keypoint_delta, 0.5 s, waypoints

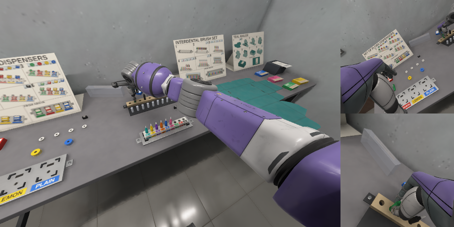R -210 399 531, 0 100 0, -43 0 90, 0, tips 15 37 124, 16 58 125, 6 44 71, -10 40 63. L -439 119 6, 0 100 0, 43 0 -90, 96, tips 15 12 123, 21 -106 124, 4 -106 125, -13 -107 122. Base. Head -25 45. Camera 441, 0 70 71, 100 0 0

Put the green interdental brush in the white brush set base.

R524441482499501500499501500t501513495i502488496m500500495r500501494 B500500500 E500500
